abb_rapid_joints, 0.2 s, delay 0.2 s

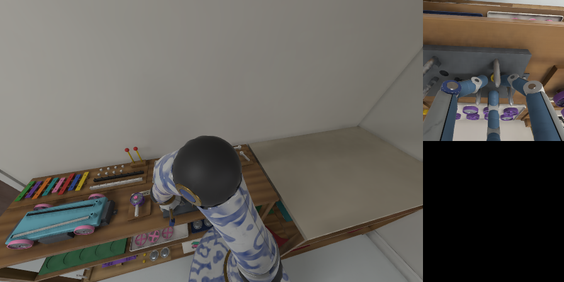R joints -55 18 -10 133 -34 18 14, 369 241 820, 33 1 -95, 43 89 16, 23, tips 0 -19 146, 17 9 146, -17 10 146. Torso joints 453. Base. Camera 22 133 1485, 73 -17 -66, -22 -98 0
MoveAbsJ [-55.0,18.2,-9.8,132.8,-33.7,18.1,14.3], vmax, fine, tool0;
g_MoveTo 22.6;
Set_thumb [0.0,-19.5,146.2];
Set_index [16.5,9.2,146.4];
Set_middle [-16.8,9.9,146.4];
Set_torso [452.8];
Set_base [0.0,0.0,0.0];

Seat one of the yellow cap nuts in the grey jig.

MoveAbsJ [-59.8,19.5,-14.1,133.9,-38.7,15.4,20.8], vmax, fine, tool0;
g_MoveTo 22.8;
Set_index [16.4,9.2,146.5];
Set_middle [-16.7,10.4,146.3];
Set_base [0.0,0.1,0.0];
